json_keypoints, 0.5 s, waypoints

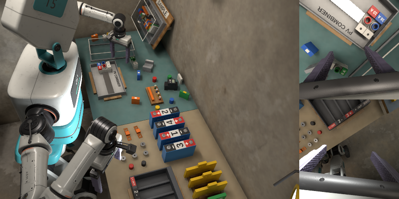R 289 -330 268, 0 0 -100, -42 -91 0, 128. L 288 511 85, 0 0 -100, -87 49 0, 90. Base. Camera 372 -799 1187, 6 66 -75, 100 -2 6
{"right": {"points": [289.4, -330.1, 387.7, 320.6, -263.1, 267.6, 258.1, -397.2, 267.8]}, "left": {"points": [288.8, 511.0, 205.3, 240.6, 537.1, 85.4, 336.3, 484.0, 85.3]}, "base": [0.0, 0.0, 0.000]}

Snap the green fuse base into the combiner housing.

{"right": {"points": [289.5, -330.0, 387.5, 320.6, -263.1, 267.4, 258.1, -397.2, 267.6]}, "left": {"points": [367.7, 544.2, 199.0, 347.0, 594.9, 79.0, 389.4, 493.9, 79.0]}, "base": [-0.2, 0.0, 0.000]}
